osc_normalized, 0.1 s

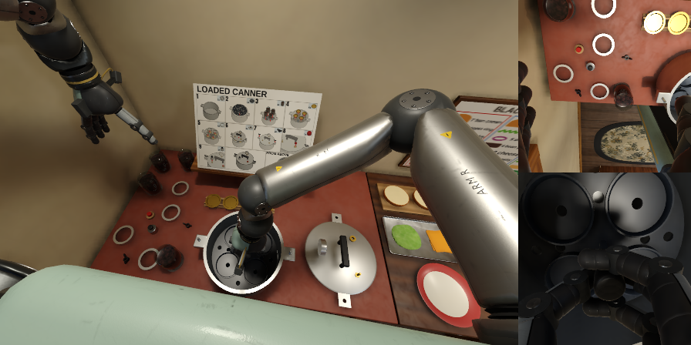R 306 82 955, 1 14 -99, 5 99 14, 8, tips 0 -11 145, 23 -10 131, 0 14 145, -23 -13 127. L 461 425 1223, 0 0 -100, 0 -100 0, 126, tips 0 76 145, 23 -74 147, 0 -74 147, -23 -74 147. Base. Camera 130 14 1587, 59 10 -80, 16 -99 0

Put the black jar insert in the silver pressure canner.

[0.000, 0.000, 0.000, 0.000, 0.000, 0.000, 1.00, 0.000, 0.000, 0.000, 0.000, 0.000, 0.000, 0.000, 0.000, 0.000, 0.000, 0.000, 0.000, 0.000, 0.000, 0.000, 0.000, 0.000, 0.000, -1.00, 0.000, 0.000, 0.000, 0.000, 0.000, 0.000, 0.000, 0.000, 0.000, 0.000, 0.000, 0.000, 0.000, 0.000, 0.000]
